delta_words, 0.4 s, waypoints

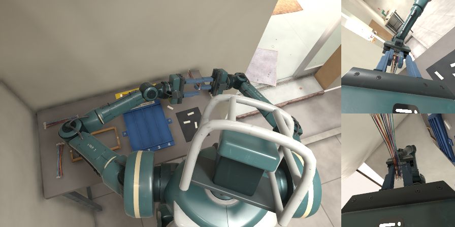R 120 867 593, -92 -29 -27, -13 86 -49, 21. L 114 853 567, 92 27 28, -9 85 -53, 43. Base. Camera 1812, 1 89 46, 100 -1 0

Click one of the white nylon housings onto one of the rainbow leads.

R right 0 close 21 L left 9 up 2 near 4 open 3 B500500500
